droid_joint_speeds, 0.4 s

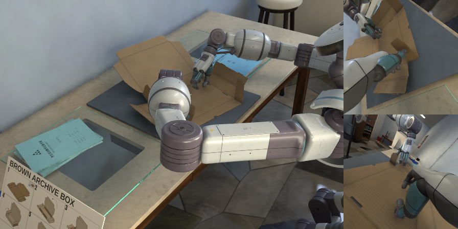R joints 99 40 -56 82 111 -72 -59, 813 -110 48, 0 28 -96, 0 96 28, 23, tips 24 28 133, 25 89 136, 9 55 93. L joints 138 53 -105 107 88 -56 -34, 771 214 70, 31 34 -89, -18 94 30, 0, tips 84 -117 98, 33 -100 130, 6 -105 137. Torso joints 281. Base. Camera -128 1264 1102, 51 -63 -59, -79 -61 -4

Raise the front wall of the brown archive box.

[0.00, 0.00, 0.00, 0.00, 0.00, 0.00, 0.00, 0.80, 0.000, 0.000, 0.000, 0.000, 0.000, 0.000, 0.000, 0.000, 0.000, -0.05, -0.01, -0.01, -0.02, -0.04, 0.04, 0.00, 1.00, 0.000, 0.000, 0.000, 0.000, 0.000, 0.000, 0.000, 0.000, 0.000, 0.000, 0.000, 0.000, 0.000]
